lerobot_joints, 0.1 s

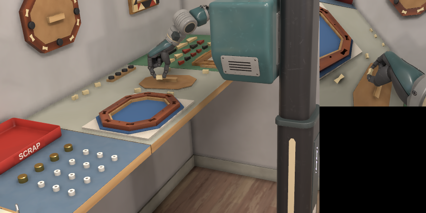R joints 89 73 -102 128 53 -51 48, 473 -191 60, 3 1 -100, 94 33 3, 10, tips 15 28 124, 15 63 125, 7 45 63, -10 42 57, -22 41 51. Torso joints 676. Base. Camera -379 1159 577, 50 -78 -38, -86 -50 -9
{"j1.pos": 89.0, "j2.pos": 73.3, "j3.pos": -101.6, "j4.pos": 127.9, "j5.pos": 53.5, "j6.pos": -50.9, "j7.pos": 48.0, "grip.pos": 11, "thumb_x.pos": 15.0, "thumb_y.pos": 28.3, "thumb_z.pos": 124.3, "index_x.pos": 15.2, "index_y.pos": 62.8, "index_z.pos": 125.5, "middle_x.pos": 6.8, "middle_y.pos": 44.7, "middle_z.pos": 63.0, "ring_x.pos": -10.2, "ring_y.pos": 41.6, "ring_z.pos": 56.6, "little_x.pos": -21.7, "little_y.pos": 41.2, "little_z.pos": 51.2, "t1.pos": 675.7, "forward.pos": 0.0, "left.pos": 0.0, "turn_left.pos": 0.0}

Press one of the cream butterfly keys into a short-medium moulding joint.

{"j1.pos": 89.0, "j2.pos": 65.5, "j3.pos": -101.9, "j4.pos": 130.5, "j5.pos": 49.3, "j6.pos": -54.7, "j7.pos": 56.6, "grip.pos": 0, "thumb_x.pos": 15.9, "thumb_y.pos": 37.1, "thumb_z.pos": 122.4, "index_x.pos": 16.2, "index_y.pos": 54.7, "index_z.pos": 123.2, "middle_x.pos": 6.7, "middle_y.pos": 44.9, "middle_z.pos": 62.8, "ring_x.pos": -10.2, "ring_y.pos": 43.6, "ring_z.pos": 55.6, "little_x.pos": -21.1, "little_y.pos": 40.8, "little_z.pos": 51.1, "t1.pos": 673.7, "forward.pos": -0.1, "left.pos": -0.1, "turn_left.pos": 0.0}
